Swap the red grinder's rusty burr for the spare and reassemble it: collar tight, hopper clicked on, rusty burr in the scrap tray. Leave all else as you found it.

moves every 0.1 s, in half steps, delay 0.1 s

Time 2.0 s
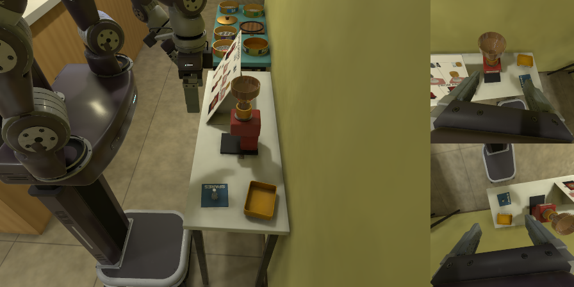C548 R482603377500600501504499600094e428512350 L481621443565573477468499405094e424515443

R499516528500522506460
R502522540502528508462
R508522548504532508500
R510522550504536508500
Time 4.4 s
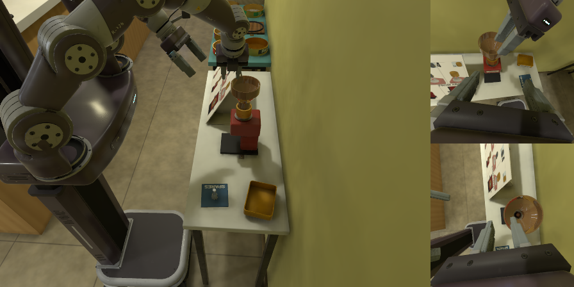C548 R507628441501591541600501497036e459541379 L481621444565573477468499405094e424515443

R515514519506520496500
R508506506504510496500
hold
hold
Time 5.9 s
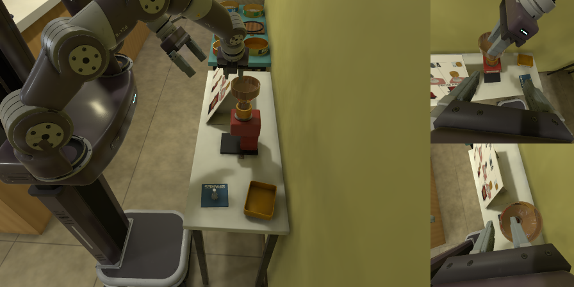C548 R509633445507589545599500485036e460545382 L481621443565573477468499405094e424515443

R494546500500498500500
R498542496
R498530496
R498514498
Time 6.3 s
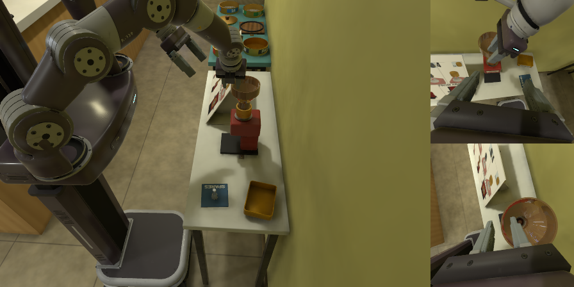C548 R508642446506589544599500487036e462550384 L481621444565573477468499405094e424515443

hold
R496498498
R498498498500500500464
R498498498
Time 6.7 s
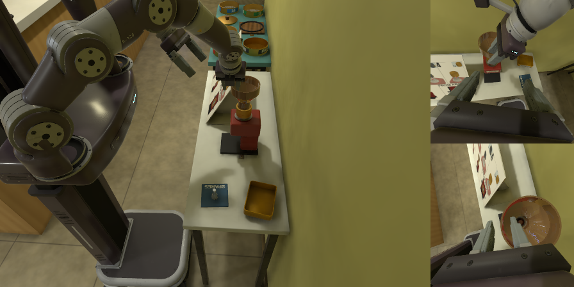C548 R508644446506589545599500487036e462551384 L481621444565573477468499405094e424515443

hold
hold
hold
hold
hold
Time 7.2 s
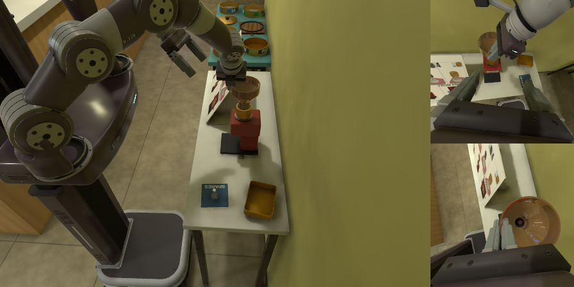C548 R508644446505589545599500488007e462551384 L481621444565573477468499405094e424515443

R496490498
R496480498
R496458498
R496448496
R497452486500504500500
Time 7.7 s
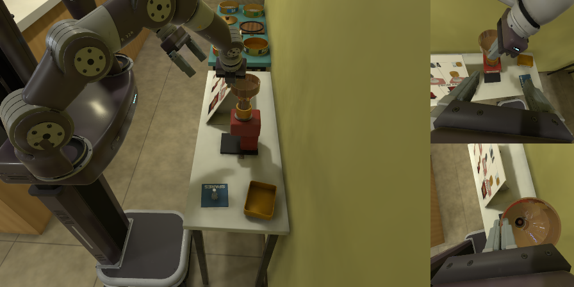C548 R508639446506589545599500487007e461549383 L481621444565573477468499405094e424515443

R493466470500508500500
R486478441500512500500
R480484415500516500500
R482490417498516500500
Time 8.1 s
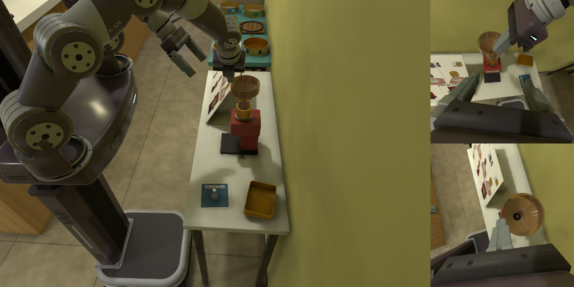C548 R507632439509589545598500481000e458540378 L481621444565573477468499405094e424515443

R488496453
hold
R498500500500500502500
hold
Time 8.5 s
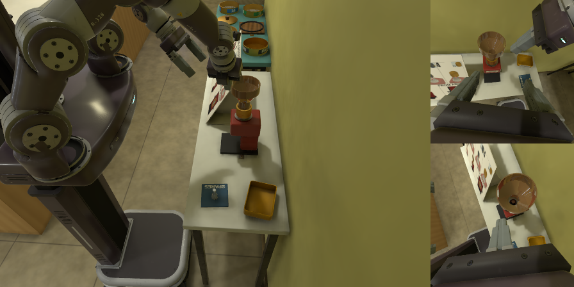C548 R505630428512589544597499474000e455534373 L481621443565573477468499405094e424515443

hold
R498498500500500500536
R503496522500496500500
R508498546500490500500
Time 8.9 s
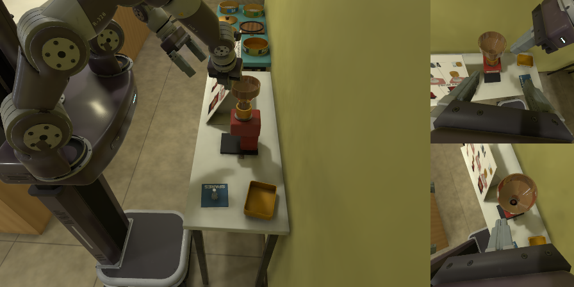C548 R505630429511589544597500474015e455534373 L481621444565573477468499405094e424515443

R513506565500486500500
R515514571500484498500
R510528552502488498500
R505540528502492498500
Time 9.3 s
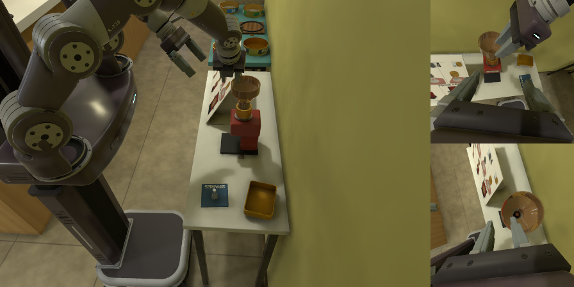C548 R507631440508590544598500482036e459542380 L481621444565573477468499405094e424515443

R500548510
R498546500
R498526498
R498508498
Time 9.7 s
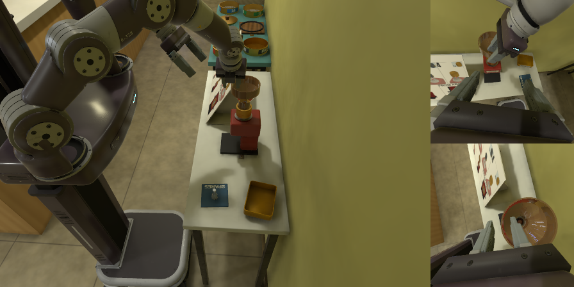C548 R508641446506590544599500487036e462550384 L481621443565573477468499405094e424515443

hold
R498498496500500500464
hold
R498498498
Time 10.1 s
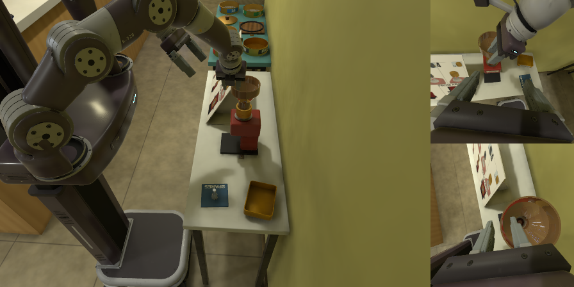C548 R508643446506589544599500487032e462551384 L481621444565573477468499405094e424515443

hold
hold
hold
R498492498
R498482498
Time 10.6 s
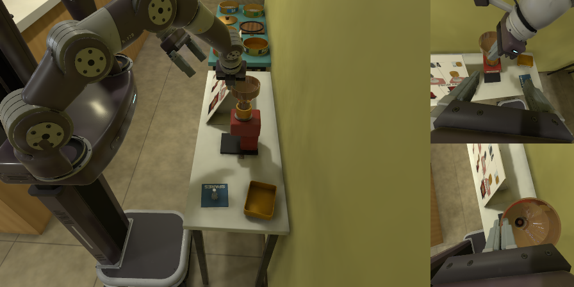C548 R508643446506589544599500487006e462551384 L481621444565573477468499405094e424515443

R498462498
R496448496
R495450486500504500500
R493464470500508500500
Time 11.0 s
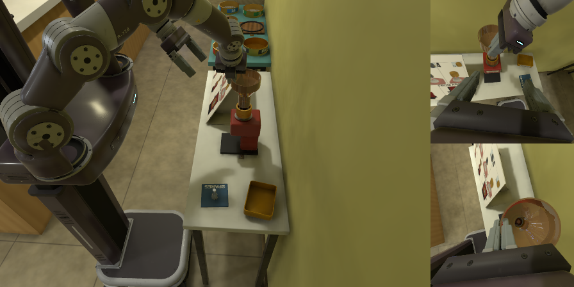C548 R508635445506589544599500486006e460547383 L481621444565573477468499405094e424515443

R486476441500512500500
R480484415500516500500 L500498498500502500486
R476490401500520500500 L504504496502508502500
R476492397498520500500 L510510494504516506500
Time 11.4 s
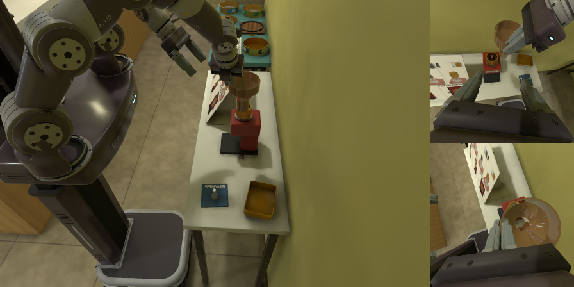C548 R505630431511589544597500476006e456537375 L481622444564573476466499406080e424515443

R476496397498520502500 L516514493506526510500
R476500397498520502500 L520516495506530510500
R476500395498520502500 L520518495506532510500e541510518
R476500395498520500500 L520518495508532510500e541512514
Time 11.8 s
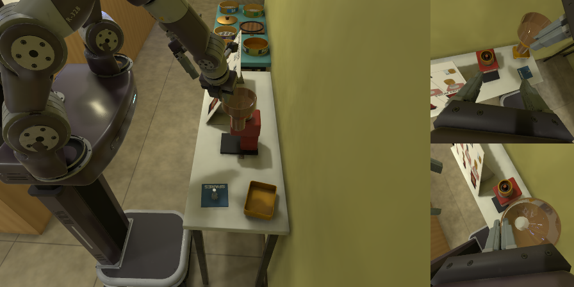C548 R501630409518589542592500461006e450528363 L486625442553578467448499415080e432516447

R474500395498522500500 L520518495510532508500e544510512
R474502395498522500500 L520516495510532508500e546510512
R474502397500520500500 L520516495508532508500e544512508
R476502397500520502500 L520518497510532508500e542514506
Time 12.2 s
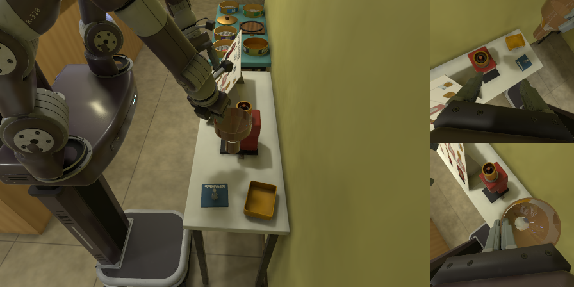C548 R496630386525589539584500446006e443524352 L491630441537584461428499430080e442518450

R476504395498520502500 L520518499510532506500e540514502
R476504395498522500500 L520518499510532506500e540516500
R474504397498522500500 L520518497512532507500
R474504397498522502500e481494465 L520518499512532505500
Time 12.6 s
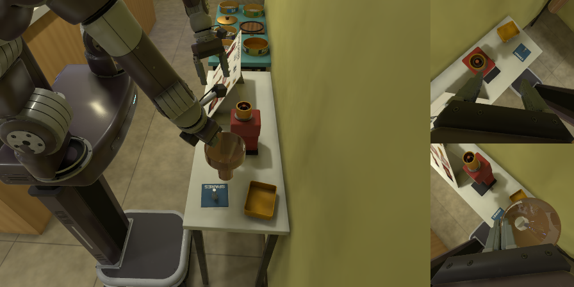C548 R492630363531589535575500433006e436522342 L496635441521589460413499451080e451522451

R476504397498522502500e492490464 L522518499512532503500e524508499
R478504397496520500500e492494464 L522518499512532503500
R476504399498520500500e496494462 L522518501512532503500e520512495
R478502405498520500500 L522518501514532503500e528520489
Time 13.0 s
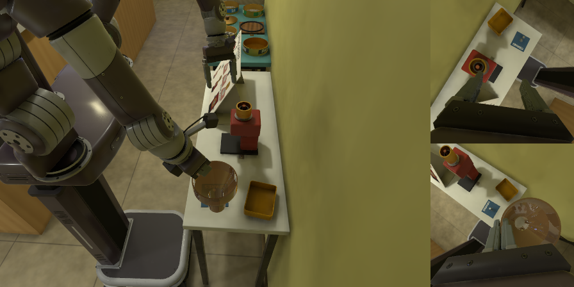C548 R487631343535589530565500424006e432521334 L500638441510593464404499471080e459526450

R481504423498516502500 L522518499514532503500
R486502445498512502500 L522518501512532501500
R491500472 L522520503512532499500
R496500492 L524520503514532499500
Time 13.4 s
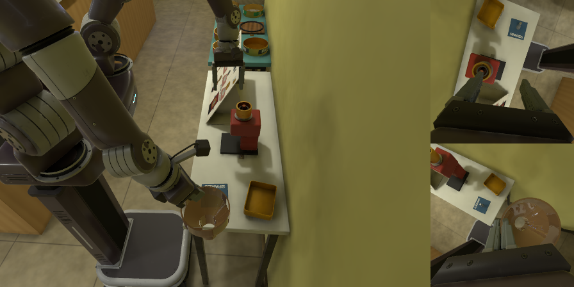C548 R484632325538589525555501416006e432520327 L507643441500596473400499499080e466531448

L524518503514532497500
L522518501512532497500
L522520501512532497500
L522520503512532495500
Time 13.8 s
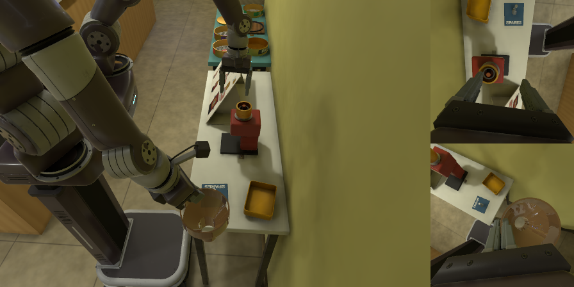C548 R484632325538589525554500416006e432520327 L512648441495599484403499524080e472536444

L524520503512532495500
L522522501512532495500
L520524501512530493500
L518522503510528492500
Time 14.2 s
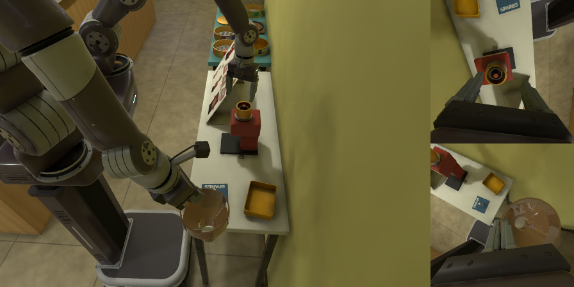C548 R484632325538589525554500416006e432520327 L518653442496600494412500547080e476541441

L512518503508524494500
L504514500504518494500
L500508500
hold
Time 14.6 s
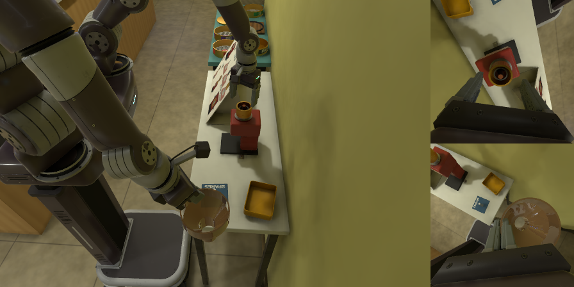C548 R484632325538589525555500416006e432520326 L520658442500600500421500561080e478545439

L498498502502500500500
hold
hold
hold
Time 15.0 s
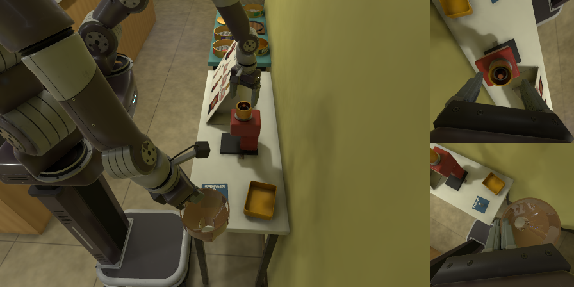C548 R484632325538589525555500416006e432520326 L520658442500600500421500561080e478545439

hold
L496498502
L494496502
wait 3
L504524498
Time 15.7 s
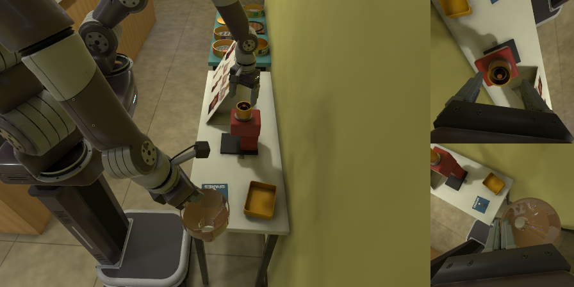C548 R484632325538589525555500416006e432520326 L520657442500600500421500561080e478544439

L508548494
L504554496
L500548500
L498526500
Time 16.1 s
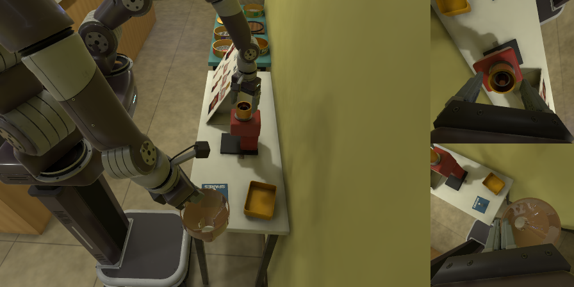C548 R484632325538589525554500416006e432520326 L521666442499600500421499561080e482551439

L496506500
hold
L498498500500500500460
L498498500500500500460
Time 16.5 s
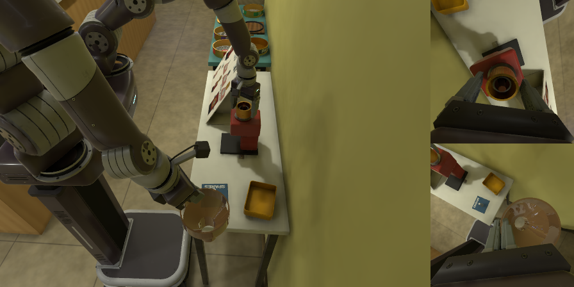C548 R483632325538589525555500416006e432520327 L521670442500600500421500561080e483554439

L498498500500500500460
L498498500500500500490
L498498500500500500490
L498498500500500500490
hold
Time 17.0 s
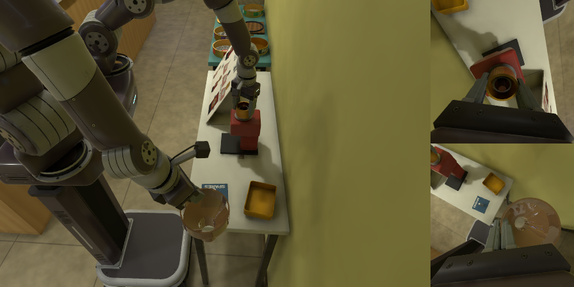C548 R484632325538589525555500416006e432520326 L521670442500600500421500561058e483554439

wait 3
L498498500500454500500
L498498500500408498500
L498498502500392498500
L498498502500394500500
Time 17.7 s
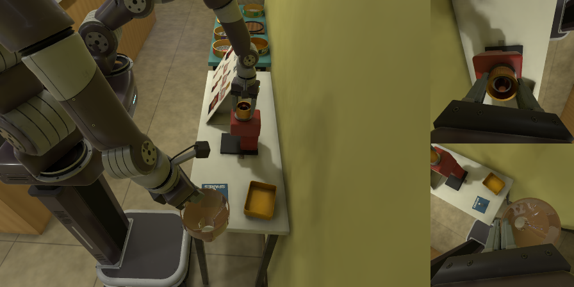C548 R484632325538589525555500416006e432520326 L521670442500600500405500530058e483554439

L498498502500394500500
L498498502500394500500
L498498500502394500500
L498498500502394500500
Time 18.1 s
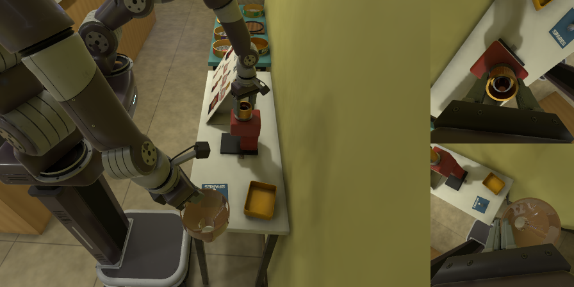C548 R484632325538589525554500416006e432520326 L521669442500600500419500442058e483554439

L498498500500394500500
L496498500500400500500
L496498500500438500500
hold
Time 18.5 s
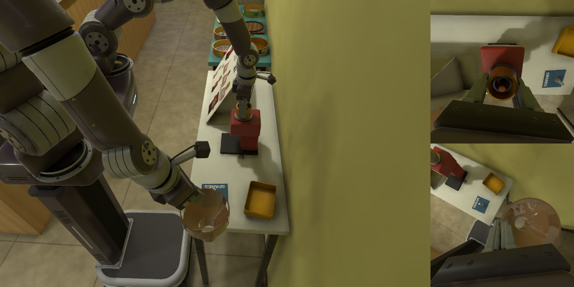C548 R484632325538589525555500416006e432520327 L521669442500600500480500402058e483554439

hold
hold
L496498500500500500510
hold
hold
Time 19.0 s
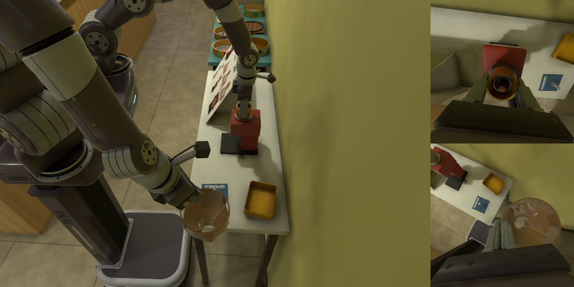C548 R484632325538589525555500416006e432520327 L521669442500600500484500401059e483554439

hold
L500500500500526500500
L500500500500570500500
L498498502500598500500
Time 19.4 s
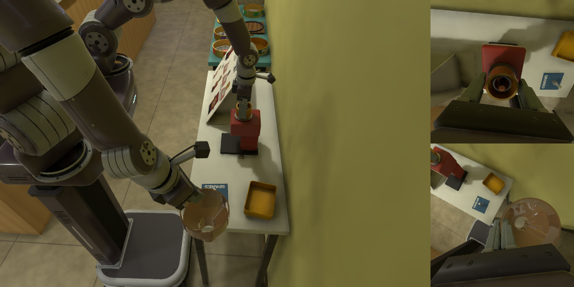C548 R484632325538589525555500416006e432520326 L521670442500600500476500403068e483554439

L498498502500606500500
L498498500500608500500
L498498500498608500500
L498498500498608500500
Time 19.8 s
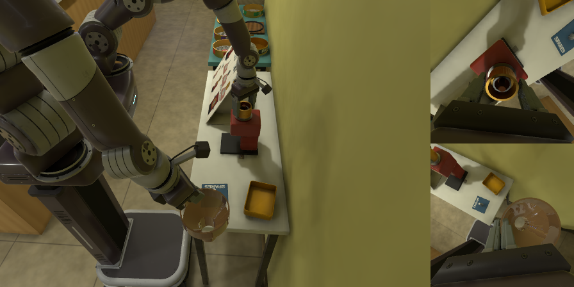C548 R484632325538589525555500416006e432520326 L521670442500600501414500449068e483554439

L498498500500608500500
L498498500500608500500
L498498500498608500500
L498498502498608500500
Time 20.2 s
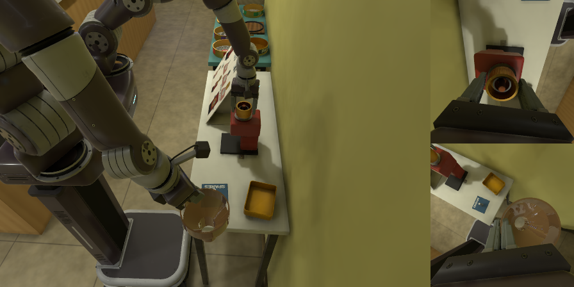C548 R484632325538589525555500416006e432520326 L521670442500600500405500530068e483554439

L498498502500608500500
L498498500500606500500
L500498500500606500500
L500498500500608500500
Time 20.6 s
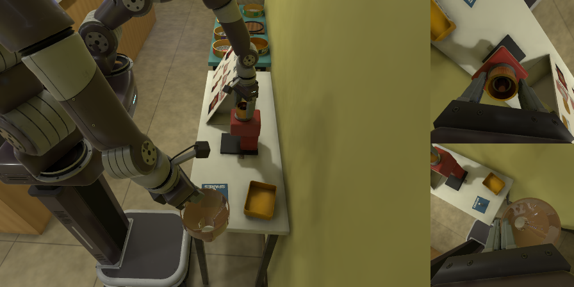C548 R484632325538589525555500416006e432520326 L521670442500600500457500591068e482554439

L498498500500608500500
L496498500500608500500
Re498500500 L498498500500608500500e508498500
L498498500500608500500
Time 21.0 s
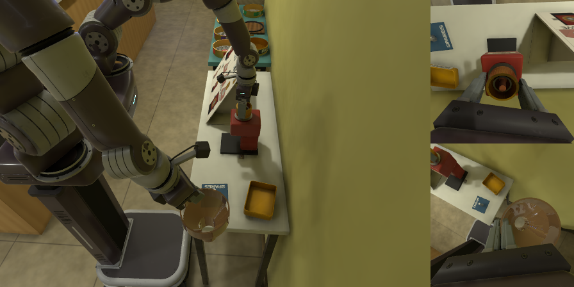C548 R484632325538589525555500416006e432520326 L521670442500600500539500592068e482554439

L498500502500608500500
L498500502500608500500
L498498500500606500500
L498498500500606500500
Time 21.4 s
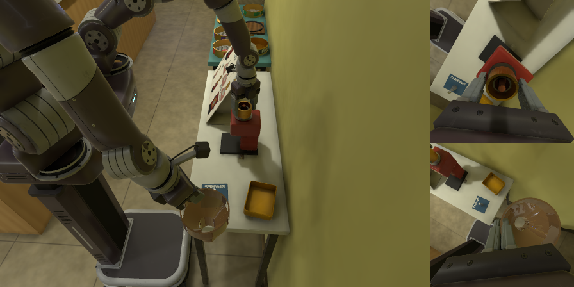C548 R484632325538589525555500416006e431520327 L521670442500600500594500533068e483554439

L498498500500608500500
L498498500500608500500
L498498500500608500500
L498498500500608500500
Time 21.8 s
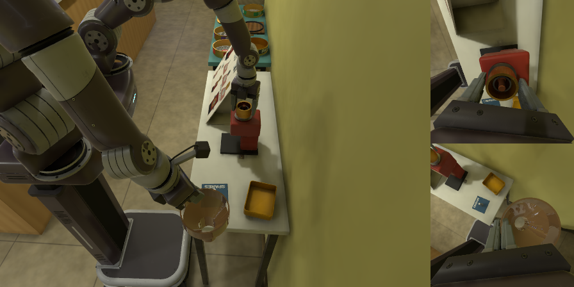C548 R484632325538589525555500416006e431520327 L521670442500600500588500453068e483554439

L498498502498608500500
L498498502498582500500
L498498500500538500500
hold
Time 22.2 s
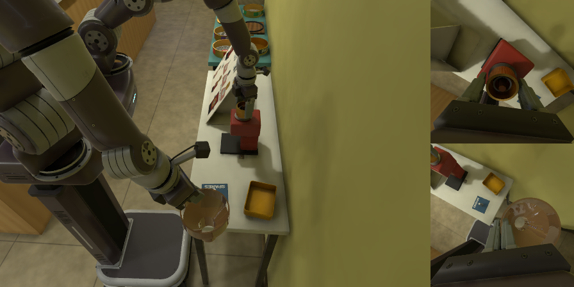C548 R484632325538589525555500416006e431520327 L521670442500600500532500405068e483554439

hold
L498498500500498500460
L498498502500500500460
L498498502500500500460
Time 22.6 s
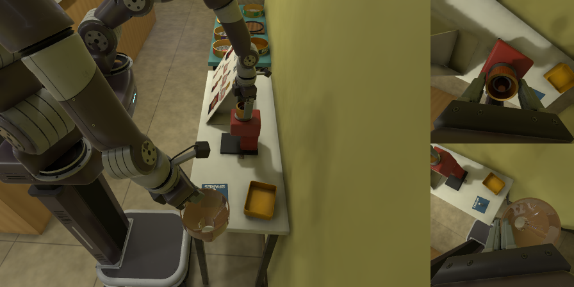C548 R484632325538589525555500416006e431520327 L521670442500600500528500404063e483554439

L500498500500500498490
L500498500500500498490
L500498500500500500490
hold
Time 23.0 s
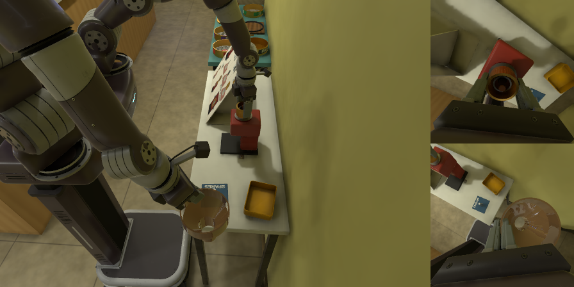C548 R483632325538589525555500416006e431520327 L521670442500600500528500404058e483554439

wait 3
L500498500500454500500
L500498500500406500500
L500498500500392500500
L498498500502392500500
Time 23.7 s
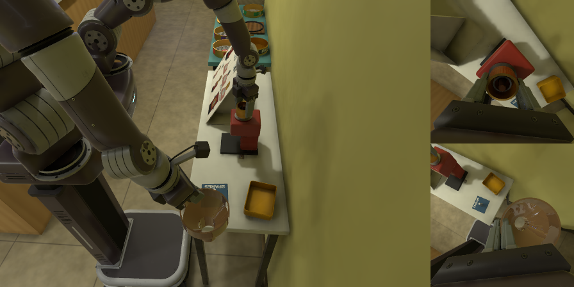C548 R484632325538589525555500416006e432520327 L521670442500600500550500413058e483554439

L498498502502392500500
L498498502502392500500
L498498502502392500500
L498498502500392500500
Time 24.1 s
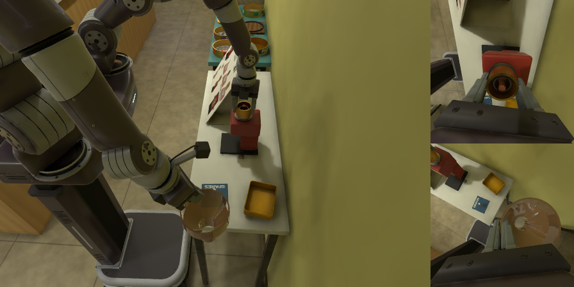C548 R484632325538589525554500416006e431520327 L521670442500600500599500489058e483554439

L498498502500392500500
L498498500500392500500
L498498500500392500500
L498498500502392500500
